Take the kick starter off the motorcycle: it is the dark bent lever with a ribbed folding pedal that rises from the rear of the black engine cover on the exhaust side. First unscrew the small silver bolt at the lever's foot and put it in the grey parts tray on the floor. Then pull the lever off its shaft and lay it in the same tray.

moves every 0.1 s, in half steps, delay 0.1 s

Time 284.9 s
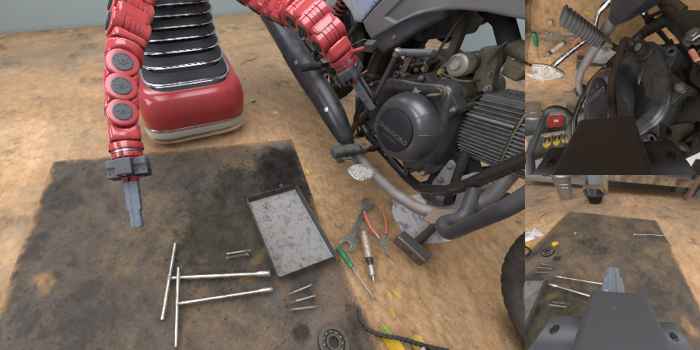C549 R439627321521553418403500475000e423567421 L590612416567567469547493588015e523570483

R496498500 L490496493
L490496493504504500500
R497498501
hold
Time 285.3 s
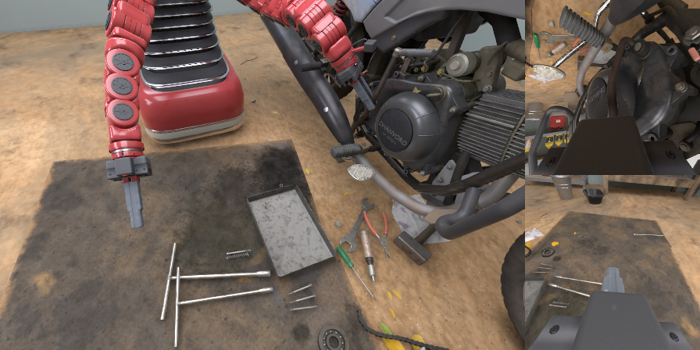C549 R439627320521553418403500475000e423567421 L590612416567567468549493587015e524570484

L482496491
L467496485
L458496481
hold
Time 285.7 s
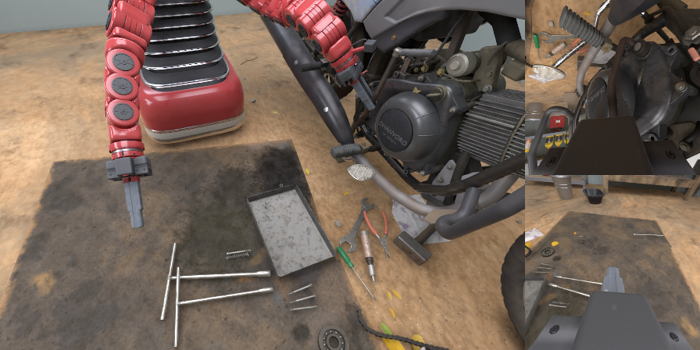C549 R439627321521553418403500475000e423567421 L590612416567567468548493587015e524570483

hold
R499496502 L492490498
L499494502
L501494503
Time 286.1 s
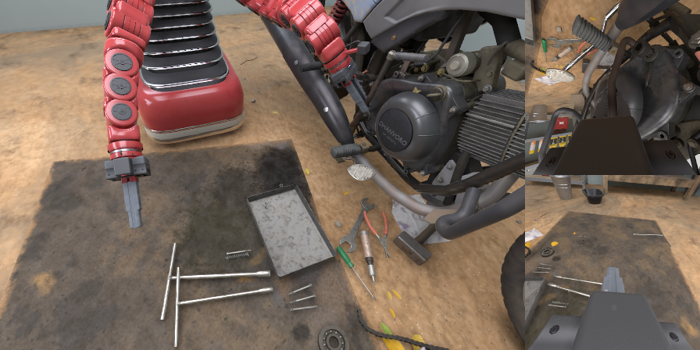C549 R439627321521553418403500476000e423567421 L584613414566568468550492586015e522570482

hold
hold
R496498500 L497492501498500499500
L497490505495500502500
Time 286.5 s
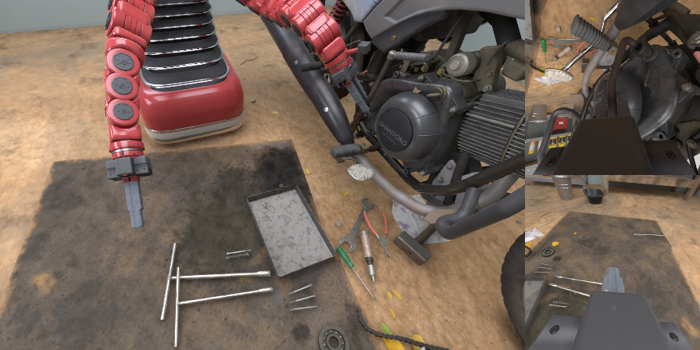C549 R439627321521553418403500475000e423567421 L585612414566568468550492586015e522570482

L498490508
R499496502 L503492508495500502500
L504494505
L509494505
